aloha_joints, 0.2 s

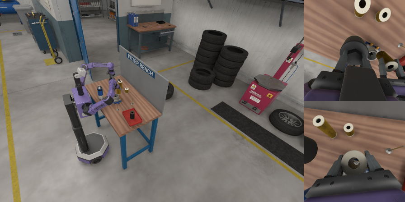R joints 128 25 76 97 80 74 23, 540 21 1210, 49 29 -82, 51 -86 0, 62. L joints 158 20 33 79 8 -112 88, 503 195 1281, 0 0 -100, 42 -91 0, 41. Torso joints 790. Base. Camera -13 -1639 2517, 43 62 -66, 86 -50 9
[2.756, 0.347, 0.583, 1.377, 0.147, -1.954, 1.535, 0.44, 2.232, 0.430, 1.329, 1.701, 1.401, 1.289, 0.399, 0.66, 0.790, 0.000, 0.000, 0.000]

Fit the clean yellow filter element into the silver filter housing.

[2.756, 0.346, 0.583, 1.375, 0.147, -1.955, 1.536, 0.34, 2.260, 0.461, 1.352, 1.841, 1.386, 1.286, 0.488, 0.55, 0.790, 0.000, 0.000, 0.000]
